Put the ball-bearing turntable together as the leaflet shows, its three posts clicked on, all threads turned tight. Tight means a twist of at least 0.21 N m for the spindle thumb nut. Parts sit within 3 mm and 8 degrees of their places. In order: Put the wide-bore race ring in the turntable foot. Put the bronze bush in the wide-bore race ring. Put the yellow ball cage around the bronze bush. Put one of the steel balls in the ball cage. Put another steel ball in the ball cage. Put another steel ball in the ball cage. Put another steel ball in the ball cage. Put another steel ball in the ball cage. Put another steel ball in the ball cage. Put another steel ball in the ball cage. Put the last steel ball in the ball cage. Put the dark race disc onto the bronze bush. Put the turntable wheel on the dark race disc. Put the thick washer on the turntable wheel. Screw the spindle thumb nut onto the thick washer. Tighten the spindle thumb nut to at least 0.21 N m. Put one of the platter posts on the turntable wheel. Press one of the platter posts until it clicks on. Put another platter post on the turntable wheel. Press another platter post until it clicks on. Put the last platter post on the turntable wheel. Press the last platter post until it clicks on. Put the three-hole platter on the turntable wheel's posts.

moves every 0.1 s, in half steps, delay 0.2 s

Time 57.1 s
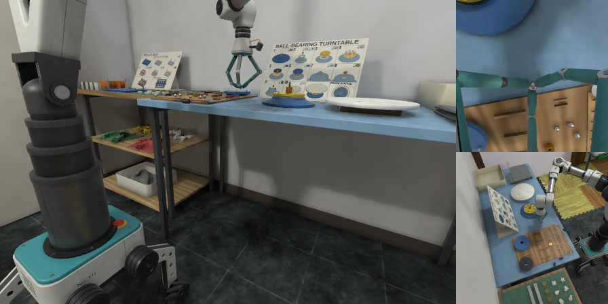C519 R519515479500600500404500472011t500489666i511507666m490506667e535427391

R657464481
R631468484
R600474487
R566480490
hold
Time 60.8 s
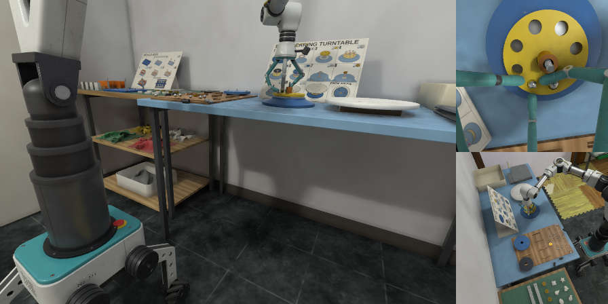C519 R557519475500600500404500472027t500481667i517510667m483510667e535430386

R458440507500496500500
R420442518500490500500
R373466529500486500500e497482518
R344490537500482500500
R324508541500480500500
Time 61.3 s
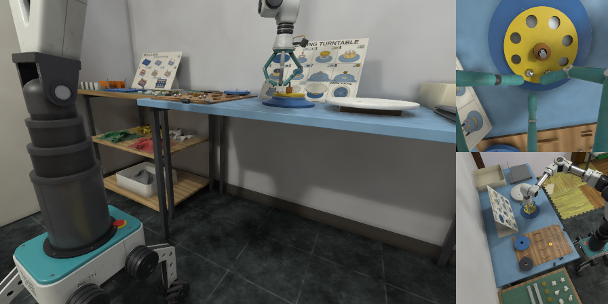C519 R553512476500600500405500470028t500479667i518510668m483510667e535428386

R318518540500480500500
R316522541498480501500e490500567
R314522541498480501500e485498579
R316522541501480502500e479498589
R321520542501480502500e474502594
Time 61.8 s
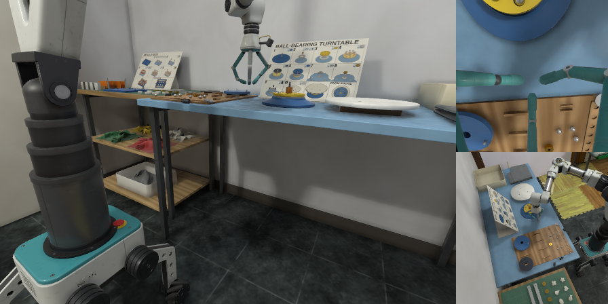C519 R521512484501600500409501459028t500479667i518510668m483510667e534426394

R335518536501482502500e471504591
R355516532501484502500
R387512525501488502500
R417508517501490502500
R451504510
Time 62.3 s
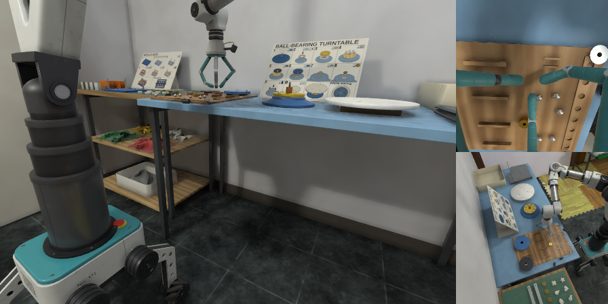C519 R488517491501600500415500447028t500479667i518510668m483510667e529426412

hold
hold
R496498499
hold
hold
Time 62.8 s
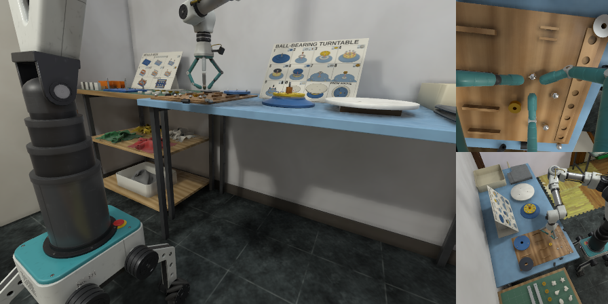C519 R477518494500600500418500443028t500479667i518510668m483510667e526427419

R498514499
R498528499
R498538499
R498536499
R498532499
R498528499
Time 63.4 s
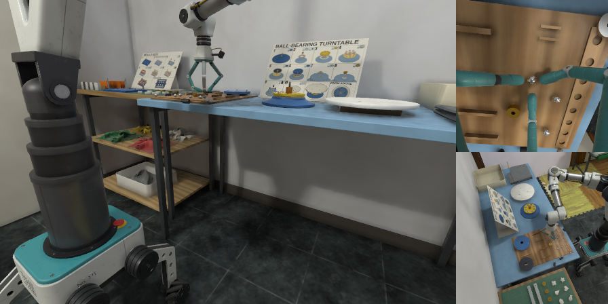C519 R477522494500600500418500443028t500479667i518510668m483510667e526429419

R498520501
hold
hold
R498498499
hold
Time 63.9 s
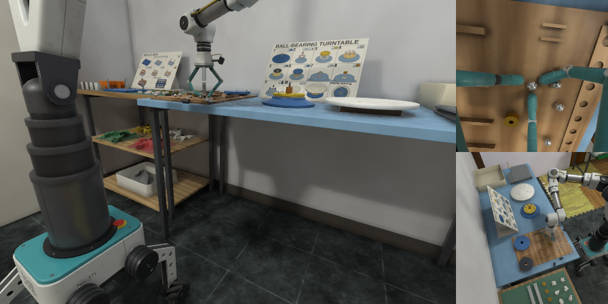C519 R477527494500600500418500443028t500479667i518510668m483510667e526432419

hold
Rt500505500i495498500m504497500
hold
Rt500505500i495497499
Rt500505500i496497500m504498500
Rt500505500i496497500m504498500
Rt500505500i496498500m504498500
